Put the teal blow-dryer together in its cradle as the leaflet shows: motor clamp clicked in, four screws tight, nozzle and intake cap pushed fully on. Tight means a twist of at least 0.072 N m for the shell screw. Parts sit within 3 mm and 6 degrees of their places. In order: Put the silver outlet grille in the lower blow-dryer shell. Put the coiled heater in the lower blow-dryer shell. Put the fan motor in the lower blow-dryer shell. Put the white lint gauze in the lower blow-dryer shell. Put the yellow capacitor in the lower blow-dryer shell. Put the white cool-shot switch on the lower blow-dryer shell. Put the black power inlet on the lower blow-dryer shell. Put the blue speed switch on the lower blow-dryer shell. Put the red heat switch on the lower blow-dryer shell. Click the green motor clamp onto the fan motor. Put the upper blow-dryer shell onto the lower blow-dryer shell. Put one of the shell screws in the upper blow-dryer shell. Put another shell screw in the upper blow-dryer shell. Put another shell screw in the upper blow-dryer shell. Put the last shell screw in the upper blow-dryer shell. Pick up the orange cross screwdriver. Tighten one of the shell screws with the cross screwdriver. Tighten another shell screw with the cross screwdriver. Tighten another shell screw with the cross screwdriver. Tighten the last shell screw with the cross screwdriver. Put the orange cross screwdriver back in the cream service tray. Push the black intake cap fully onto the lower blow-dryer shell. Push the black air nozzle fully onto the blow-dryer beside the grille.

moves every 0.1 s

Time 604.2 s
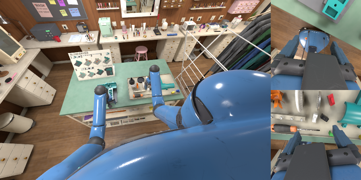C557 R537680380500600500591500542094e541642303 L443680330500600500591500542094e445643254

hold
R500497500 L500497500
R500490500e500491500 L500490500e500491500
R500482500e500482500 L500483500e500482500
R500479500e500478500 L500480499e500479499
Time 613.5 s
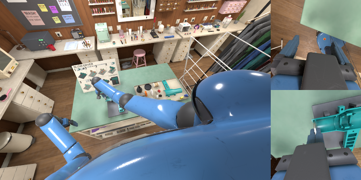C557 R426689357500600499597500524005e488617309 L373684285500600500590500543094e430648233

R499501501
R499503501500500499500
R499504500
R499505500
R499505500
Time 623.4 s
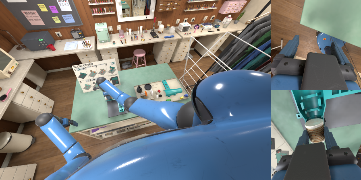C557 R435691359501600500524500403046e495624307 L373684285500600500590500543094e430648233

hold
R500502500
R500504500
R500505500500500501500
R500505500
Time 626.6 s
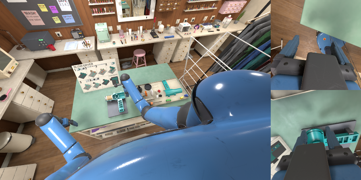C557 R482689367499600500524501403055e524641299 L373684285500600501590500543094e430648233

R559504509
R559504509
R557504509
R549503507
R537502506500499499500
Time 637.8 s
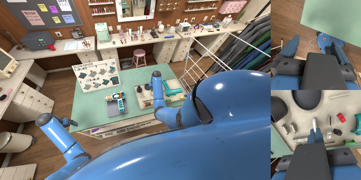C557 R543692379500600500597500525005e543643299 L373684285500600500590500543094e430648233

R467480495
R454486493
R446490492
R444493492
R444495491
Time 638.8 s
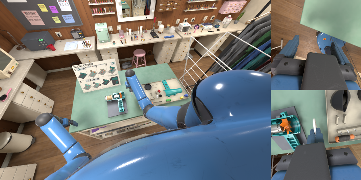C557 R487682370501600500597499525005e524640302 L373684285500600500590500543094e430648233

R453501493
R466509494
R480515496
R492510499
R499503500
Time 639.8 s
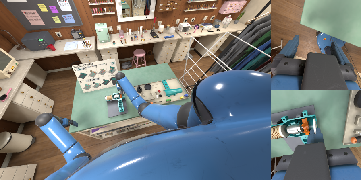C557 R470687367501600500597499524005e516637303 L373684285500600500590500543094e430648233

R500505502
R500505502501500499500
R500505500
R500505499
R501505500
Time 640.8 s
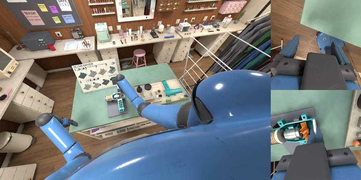C557 R470693368502600500597498524005e516637303 L373684285500600500590500543094e430648233

hold
R500500500500500500510
R500500500500500500509
hold
hold
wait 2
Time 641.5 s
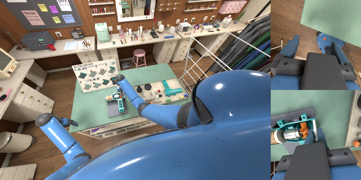C557 R470693368502600500597498524014e516637303 L373684285500600500590500543094e430648233

hold
R501490499
R502476499500500500528
R516475500
R535484500500499500500
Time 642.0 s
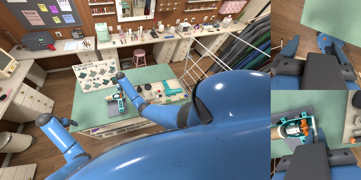C557 R473686368502600501597498524022e518638303 L373684285500600500590500543094e431648233

R550495499499498500500
R558501499499498500500
R561505499500498500500
R561506498500497500500
R560505498500497499500
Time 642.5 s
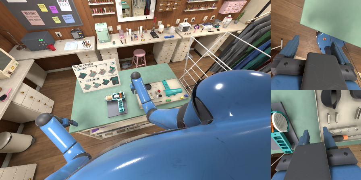C557 R507686367501600500596499529042e534645293 L373684285500600501590500543094e430648233

R560505499500498499500
R560506499500498500500
R560506499500497500500
R561506499
R561505499500498499500
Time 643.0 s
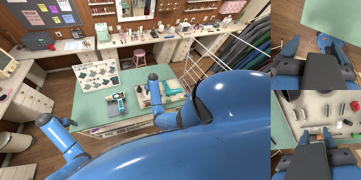C557 R538689367500600500595500532042e542647289 L373684285500600501590500543094e430648233

R560505499500497499500
R560506499
R560506500500498500500
R561505500500497500500
R561505500500497499500
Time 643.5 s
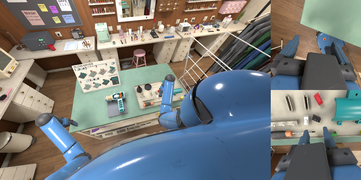C557 R571692367500600500593500537042e551646290 L373684285500600501590500543094e430648233

R561505500500498499500
R561505500500498499500
R561505499500498499500
R560505499500498500500
R559505500500497500500
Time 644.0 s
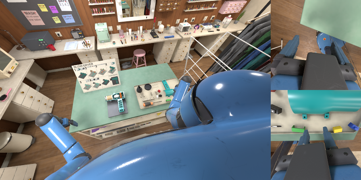C557 R605695366499600500591501541042e564642298 L373684285500600501590500543094e430648233

R553504500
R543503500500499499500
R526501500500499499500
R509500501
R501499501
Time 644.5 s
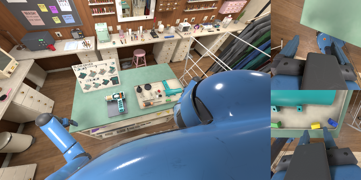C557 R623697366500600499590501544042e574636303 L372684285500600500590500543094e430648233

hold
hold
hold
R500511500
R500522500501501500500
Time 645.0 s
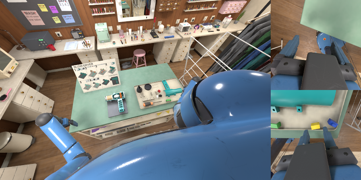C557 R623698366500600500590500544042e574636303 L373684285500600500590500543094e430648233

R499523500
R500519500
R500511500
hold
hold
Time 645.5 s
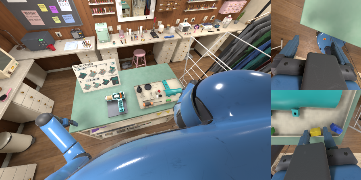C557 R623707366500600500590500543042e574636304 L373684285500600500590500543094e430648233

R500500500500500500460
R500500500500500500460
R500499500500500500460
hold
hold
R500500500500500500471
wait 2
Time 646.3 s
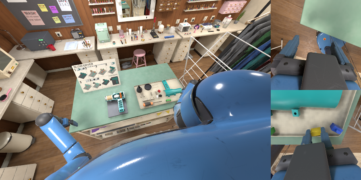C557 R623707366500600500590500543029e574636304 L373684285500600500590500543094e430648233

hold
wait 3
R498487499
R493475498
R477476496500501500500
R461483492499502500500
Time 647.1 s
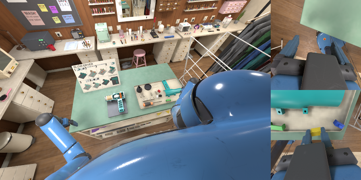C557 R616698365500600501591499542029e570639301 L372684285500600500590500543094e430648233

R449490489499502500500
R443494489500502501500
R442496489500502501500
R442497488500502501500
R442497488500502501500
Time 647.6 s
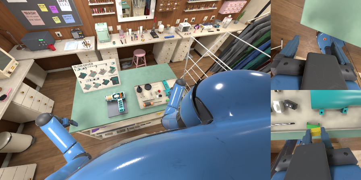C557 R585695358500600501592499538029e554647287 L373684285500600500590500543094e430648233

R441497488500502501500
R441496489500502500500
R441496488499502500500
R441497488499502501500
R442497489500502501500
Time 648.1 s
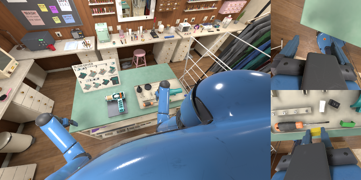C557 R553693352501600500594499535029e545650275 L373684285500600500590500543094e430648233

R442496489500502501500
R442496488500502501500
R442496488500502501500
R441497488500502501500
R441496489500502501500
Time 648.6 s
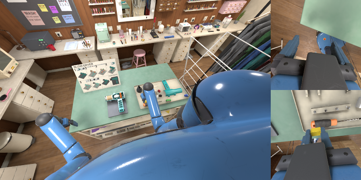C557 R521691345501600501595499531029e542650270 L373684285500600500590500543094e430648233

R441496489500502501500
R441496489499502501500
R442496489499502501500
R442496489500502501500
R441496488500502501500
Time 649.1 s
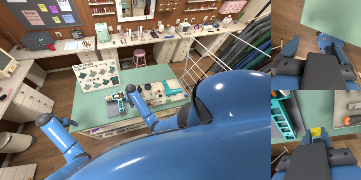C557 R489689339501600500596499527029e536649276 L373684285500600500590500543094e430648233

R442498488500502501500
R446501490500502501500
R458507492
R472511494500501501500
R486508497
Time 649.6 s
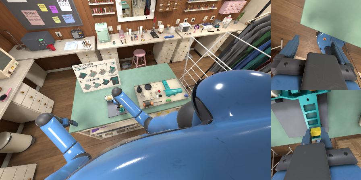C557 R466692334500600500597499524029e525647282 L373684285500600500590500543094e431648233

hold
hold
R500500500
hold
R499502500
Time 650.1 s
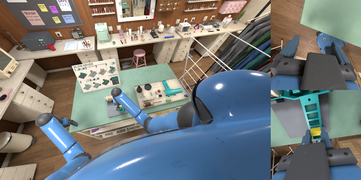C557 R466692334500600500597500525029e525647282 L373684285500600500590500543094e430648233

R499504500
R500505500
R500505500
R501506500
R500506500
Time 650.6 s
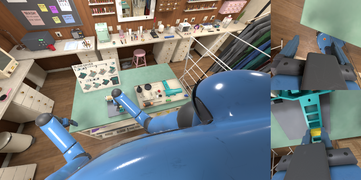C557 R466695335500600500597500525029e525647282 L373684285500600500590500543094e430648233

R500505500
R500504500
R500503500
hold
R500500500
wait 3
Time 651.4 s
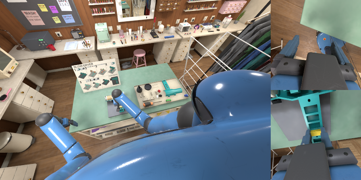C557 R466696335500600500597500525029e525647282 L373684285500600500590500543094e430648233

hold
hold
R501500500500500500510
R501500500500500500509
R500500500
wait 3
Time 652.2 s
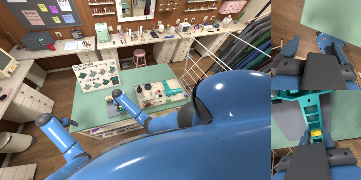C557 R466697335500600500597500525038e525647282 L373684285500600500590500543094e430648233

R502493501500502500500
R506482502500504500500
R518480506500509500500
R536489512499518500500
R548497517499524500500
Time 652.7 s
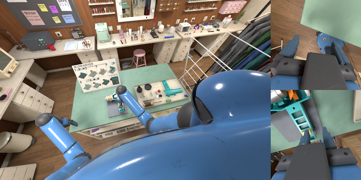C557 R477690339500600500600500504038e529647281 L373684285500600501590500543094e431648233

R554502519500527500500
R556504519500529499500
R555505519500529499500
R555505520500529499500
R555505520501529499500
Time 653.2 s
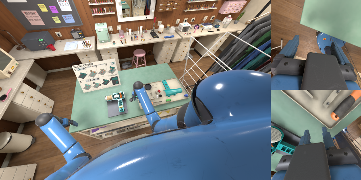C557 R508692350499600499587500451038e538649278 L373684285500600501590500543094e430648233

R556505520501529499500
R556505520500529499500
R556505520500529499500
R556505520501529499500
R555505520501529499500
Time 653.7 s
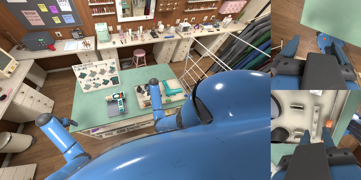C557 R539695361500600500547500412038e542649281 L373684285500600501590500543094e430648233

R554504520500529499500
R549503518500526500500
R541503515500521500500
R527502510500514499500
R512501504
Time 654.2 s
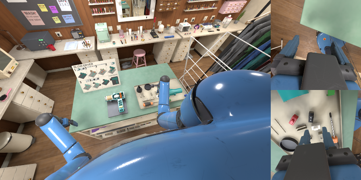C557 R559697368499600499511500401038e547647290 L373684285500600500590500543094e430648233

R502500501
hold
hold
hold
hold
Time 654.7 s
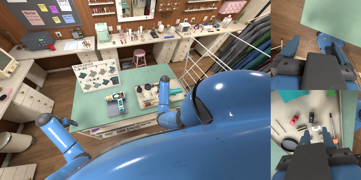C557 R560697368500600500511500401038e548647290 L373684285500600500590500543094e430648233

R500500501
hold
hold
hold
R500510499
R500520498
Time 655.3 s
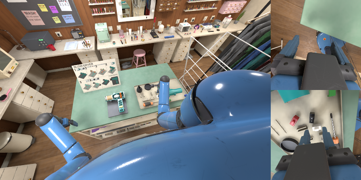C557 R560699369500600500511500401038e548647290 L373684285500600500590500543094e430648233

R500522498500501500500
R500519499
R500512500
hold
hold
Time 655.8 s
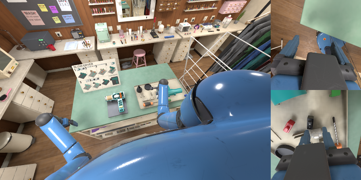C557 R560707368500600500510500401038e547647289 L373684285500600500590500543094e430648233

R500499499501500500462
hold
hold
hold
hold
hold
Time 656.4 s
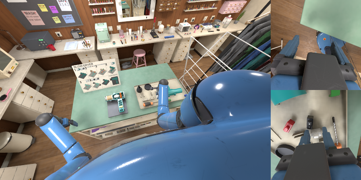C557 R560707368500600500510501401038e547647289 L373684285500600500590500543094e430648233

hold
hold
hold
hold
R497488500500498500500
R492476498500496500500
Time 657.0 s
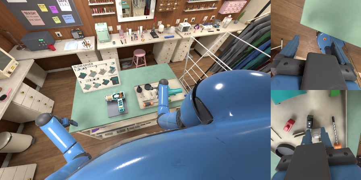C557 R559705368500600501511501401029e547647289 L373684285500600500590500543094e430648233

R479475493499490500500
R465480489499482500500
R454486487500476500500
R448490486500473500500
R446492485499472500500
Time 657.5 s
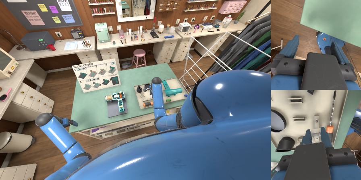C557 R539695362501600501546500411029e543648283 L373684285500600500590500543094e430648233

R446493484499472501500
R446494484500473501500
R446493485500472501500
R446493485499472501500
R446493485499472500500
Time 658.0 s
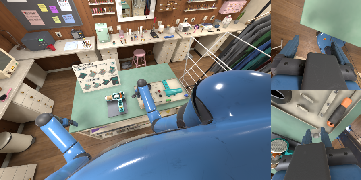C557 R509691354500600500585500447029e538649281 L373684285500600500590500543094e430648233

R445493485500472500500
R445493485500472501500
R446493485500472501500
R446493485499472501500
R449496486499474500500
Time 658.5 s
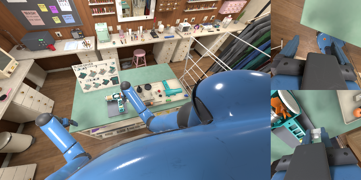C557 R479687345501600500600500498029e528647284 L373684285500600500590500543094e430648233

R455501488500477500500
R469510491500484501500
R483517495500491501500
R493512498
hold
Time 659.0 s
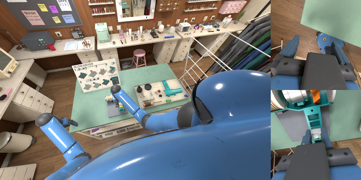C557 R464692341500600500597499524029e522645286 L373684285500600500590500543094e431648233

R501500500
hold
hold
R500502500
R500504500
